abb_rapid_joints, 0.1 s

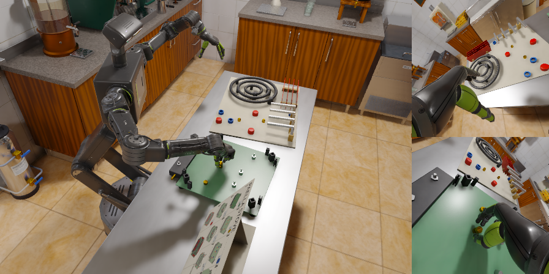R joints 103 66 -111 91 122 -53 -49, 494 -308 952, 0 0 -100, 49 87 -1, 25, tips 15 27 124, 24 67 125, 6 67 125, -10 41 66, -21 39 59. L joints 102 64 -63 116 82 -98 49, 437 275 1168, 0 0 -100, -100 0 0, 96, tips 15 12 123, 21 -106 124, 4 -106 125, -13 -107 122, -28 -104 102. Torso joints 411. Base. Camera 426 -1293 1948, 0 76 -65, 100 3 3
T_ROB_R: MoveAbsJ [103.1,66.3,-111.4,91.2,122.1,-53.1,-48.6], vmax, fine, tool0;
T_ROB_R: g_MoveTo 25.4;
T_ROB_R: Set_thumb [15.1,26.8,124.3];
T_ROB_R: Set_index [24.0,67.2,125.0];
T_ROB_R: Set_middle [6.3,67.2,124.8];
T_ROB_R: Set_ring [-10.0,40.5,65.7];
T_ROB_R: Set_little [-21.4,38.8,59.3];
T_ROB_L: MoveAbsJ [101.7,64.1,-63.2,116.3,81.8,-98.0,49.1], vmax, fine, tool0;
T_ROB_L: g_MoveTo 96.0;
T_ROB_L: Set_thumb [15.0,12.0,123.1];
T_ROB_L: Set_index [21.1,-105.6,124.2];
T_ROB_L: Set_middle [4.0,-106.2,125.3];
T_ROB_L: Set_ring [-12.6,-106.9,121.5];
T_ROB_L: Set_little [-28.2,-104.4,102.2];
Set_torso [411.2];
Set_base [0.0,0.0,0.0];

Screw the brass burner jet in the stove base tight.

T_ROB_R: MoveAbsJ [98.3,59.3,-107.0,78.2,132.3,-69.7,-77.0], vmax, fine, tool0;
T_ROB_R: g_MoveTo 25.5;
T_ROB_R: Set_thumb [14.9,26.7,124.0];
T_ROB_R: Set_index [23.6,67.4,124.7];
T_ROB_R: Set_middle [6.6,67.5,124.8];
T_ROB_R: Set_ring [-10.0,40.5,65.8];
T_ROB_R: Set_little [-21.2,38.8,59.4];
T_ROB_L: MoveAbsJ [101.5,64.2,-63.2,116.5,81.7,-97.8,49.1], vmax, fine, tool0;
Set_torso [412.7];
Set_base [0.0,-0.1,0.0];
